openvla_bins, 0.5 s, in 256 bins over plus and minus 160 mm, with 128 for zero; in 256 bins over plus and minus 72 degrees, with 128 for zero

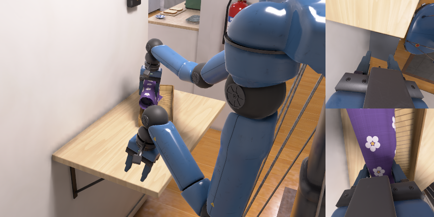R -67 -73 1668, -14 87 48, 99 15 3, 61. L -84 201 1149, -28 78 56, 85 47 -23, 50. Base. Camera 828, 3 -88 -48

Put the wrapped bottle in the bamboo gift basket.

154 156 142 128 132 121 141 128 128 128 128 128 128 135 128 128 128
